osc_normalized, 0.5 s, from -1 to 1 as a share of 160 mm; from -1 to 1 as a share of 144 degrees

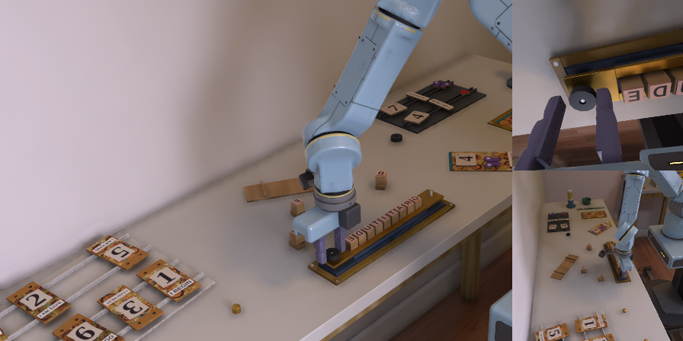R 446 262 43, 1 0 -100, 0 -100 0, 33. Camera -297 951 788, 70 -51 -50, -63 -77 -11

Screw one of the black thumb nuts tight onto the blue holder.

[0.031, 0.021, 0.003, 0.000, 0.003, 0.150, 1.00]
